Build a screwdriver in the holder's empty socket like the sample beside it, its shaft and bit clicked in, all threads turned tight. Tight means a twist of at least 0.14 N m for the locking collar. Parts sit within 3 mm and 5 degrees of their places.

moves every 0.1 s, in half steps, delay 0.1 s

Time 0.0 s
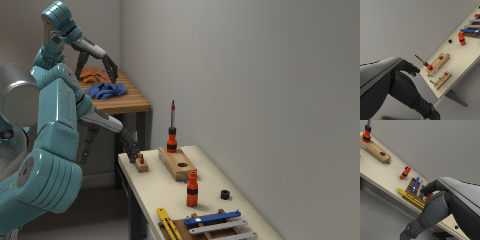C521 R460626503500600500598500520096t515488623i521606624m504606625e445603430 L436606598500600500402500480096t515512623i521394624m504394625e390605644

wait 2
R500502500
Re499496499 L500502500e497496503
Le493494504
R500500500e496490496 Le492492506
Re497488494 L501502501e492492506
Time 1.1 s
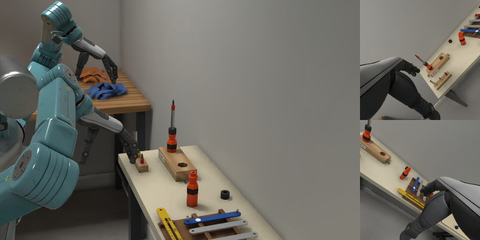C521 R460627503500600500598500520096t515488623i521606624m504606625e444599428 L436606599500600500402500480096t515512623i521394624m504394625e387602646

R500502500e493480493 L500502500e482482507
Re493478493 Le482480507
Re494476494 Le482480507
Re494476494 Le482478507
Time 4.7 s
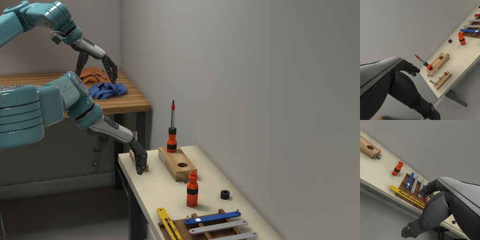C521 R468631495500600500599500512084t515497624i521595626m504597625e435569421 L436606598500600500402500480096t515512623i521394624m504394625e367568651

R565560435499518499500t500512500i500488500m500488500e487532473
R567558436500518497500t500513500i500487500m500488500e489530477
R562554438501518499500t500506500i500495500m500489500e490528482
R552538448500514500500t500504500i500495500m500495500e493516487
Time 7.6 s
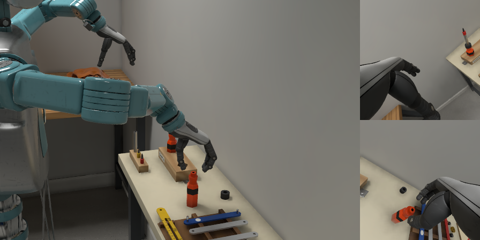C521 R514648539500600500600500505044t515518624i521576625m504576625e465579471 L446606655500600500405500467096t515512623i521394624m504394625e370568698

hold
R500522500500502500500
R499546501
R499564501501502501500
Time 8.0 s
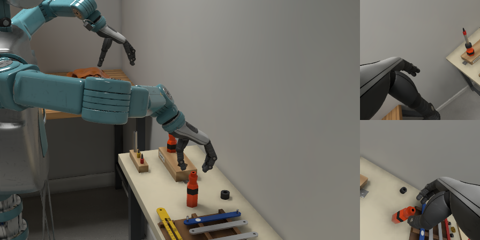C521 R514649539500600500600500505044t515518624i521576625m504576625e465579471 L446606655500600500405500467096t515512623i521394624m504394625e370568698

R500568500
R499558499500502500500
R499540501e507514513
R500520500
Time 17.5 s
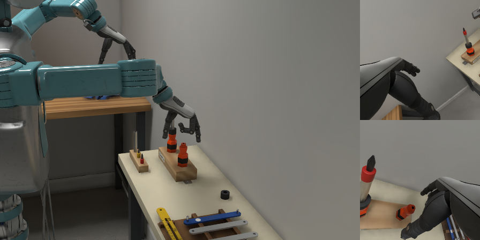C521 R505645584500600502599500484059t515496624i515596626m506544574e476579515 L446606655500600500405500467096t515512623i521394624m504394625e370568698

R409482522499422501500t500511500i500489500e497478463
R411492535497418500500t500513500i500488500e499488476
R416502547499418499500t500512500i500488500e500498492
R422512558499416501500t500510500i500488500e500504511
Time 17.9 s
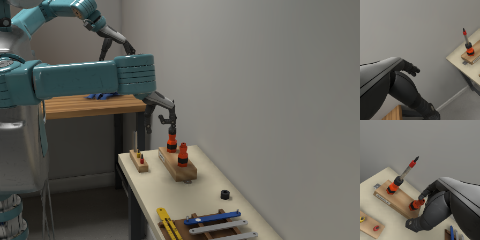C521 R487641588500600501594500535034t515512625i515580626m506544574e476575508 L446606655500600500405500467096t515512623i521394624m504394625e370568698

R429520568499416501500t500509500i500495500e501508524
R436528578500418500500t500508500i500494500e501514541
R448532581501428501500t501507498i501489497m500500499e500516551
R467528572501446501500t500500499i500498500m500499500
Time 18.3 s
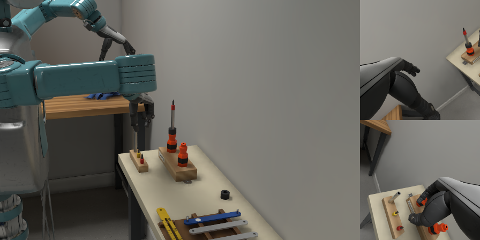C521 R472644601500600499557500582017t515524625i516570626m506544574e476576513 L446606655500600500405500467096t515512623i521394624m504394625e370568698

R484522552500466500500t500505499i500495499m500499500
R496512527t501519495i502483495m500500498
R500504508501496501500t499500501i499502501m500501500
Rt499494502i499508502
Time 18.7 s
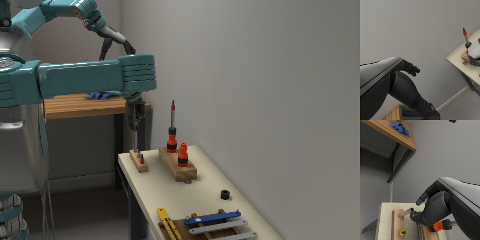C521 R467649613501600499532501595003t516533623i516558623m506543573e476579522 L446606655500600500405500467096t515512623i521394624m504394625e370568698

hold
R500508500
R500526497
R500538497
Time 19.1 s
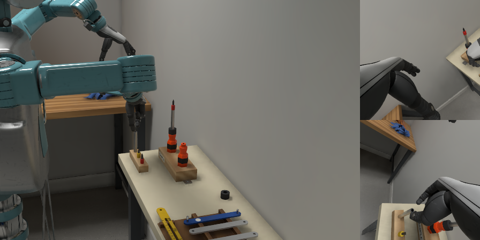C521 R467649613500600500532500595012t515528625i515566625m506544574e476579522 L446606655500600500405500467096t515512623i521394624m504394625e370568698

R501534499
R500526500
hold
hold
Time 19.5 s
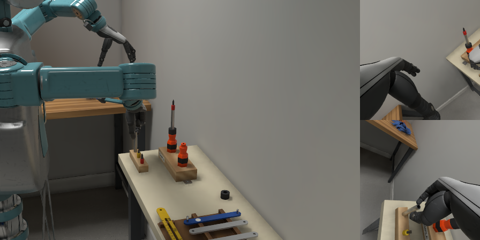C521 R467656612500600500532500595013t515527625i515566625m506544574e476584522 L446606655500600500405500467096t515512623i521394624m504394625e370568698

hold
R500500500t500506500i500495500
Rt500507500
Rt500507500i500495500
Rt500506500i500494500
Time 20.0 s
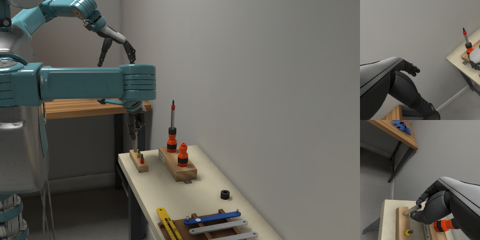C521 R467657612500600500532500595007t515531625i516563626m506544574e476585522 L446606655500600500405500467096t515512623i521394624m504394625e370568698

Rt500505500i500495500
Ri501494500
Rt501504498i501496498
Rt501508497i501492497m500499498
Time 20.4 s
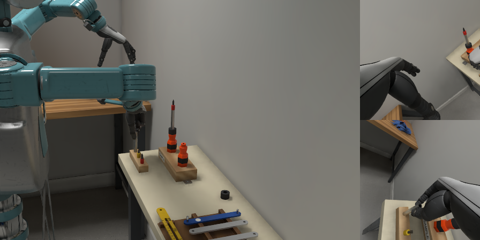C521 R467657612500600500532500595001t515535625i516559626m506544574e476585522 L446606655500600500405500467096t515512623i521394624m504394625e370568698

Rt502512496i502490496m500500497
Rm500500497
R500490500m500500497
R500466500i501490496m500500497e500472497
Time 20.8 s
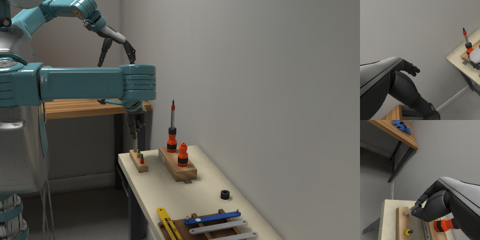C521 R467657612500600500532500595000t515537624i516558626m506544571e476585522 L446606655500600500405500467096t515512623i521394624m504394625e370568698

R510440493m500500497e499452490
R531416477e499438465
R554406463m500500497e497438446
R571412449
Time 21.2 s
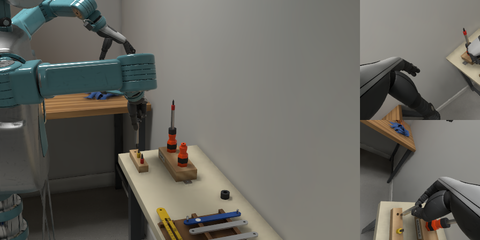C521 R470646610500600500532500595000t515537624i516558625m506544568e476576518 L446606655500600500405500467096t515512623i521394624m504394625e370568698

R584426442
R591440438m500500497
R595456434
R598474431
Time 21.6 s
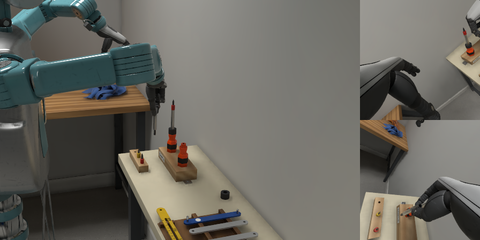C521 R487629599500600500532500595000t515537624i516558625m506544565e475569504 L446606655500600500405500467096t515512623i521394624m504394625e370568698

R591490435e496514459
R571508449
R545514469
R521510487
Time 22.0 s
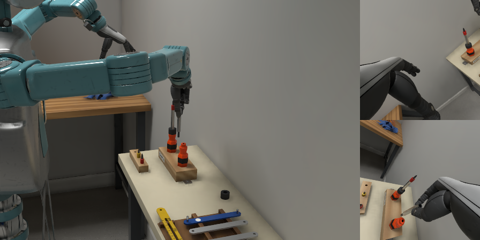C521 R505626585500600500532500595000t515537624i516558625m506544564e474572495 L446606655500600500405500467096t515512623i521394624m504394625e370568698

R506502497
hold
hold
R500500500
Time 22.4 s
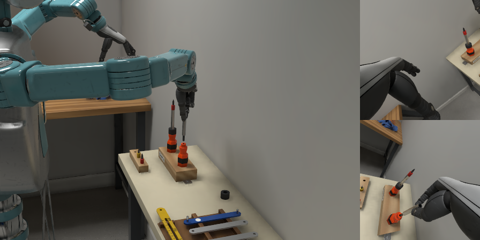C521 R507628584500600500532500595000t515537624i516558625m506544564e474573494 L446606655500600500405500467096t515512623i521394624m504394625e370568698

hold
R500506500500510500500
R499512501501522499500
R499514501501520499500
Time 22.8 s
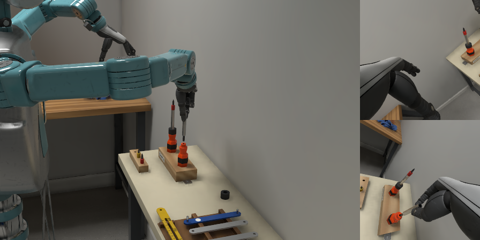C521 R507628584500600500534500594000t515537624i516558625m506544564e474573494 L446606655500600500405500467096t515512623i521394624m504394625e370568698

R500512500
R501514501
R500516500
R500516500
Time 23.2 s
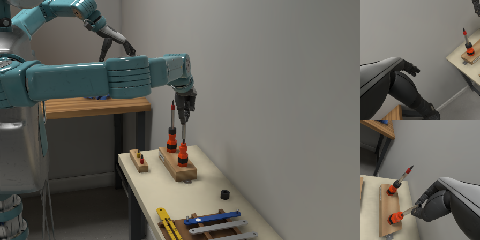C521 R507631584500600501542499591000t515537624i516558625m506544564e474573494 L446606655500600500405500467096t515512623i521394624m504394625e370568698

R500514500
R500512500
R500508500
hold
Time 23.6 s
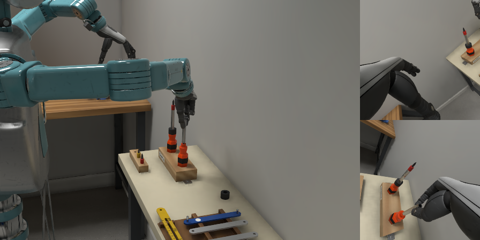C521 R507634584500600501542499591000t515537624i516558625m506544564e474575494 L446606655500600500405500467096t515512623i521394624m504394625e370568698

hold
R500500500t501510497i501492498m500501499
Rt501504499i501497499
Rt500499500i500500499m500499500
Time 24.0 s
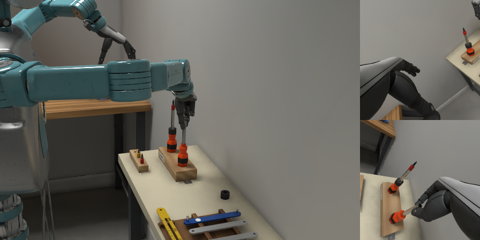C521 R507635584500600501542499591000t515537624i516558625m506545563e474575494 L446606655500600500405500467096t515512623i521394624m504394625e370568698

Ri500501500m500499501
Rt500498500i499501500
Rt500498500i499502500
Rt500496500i499504500
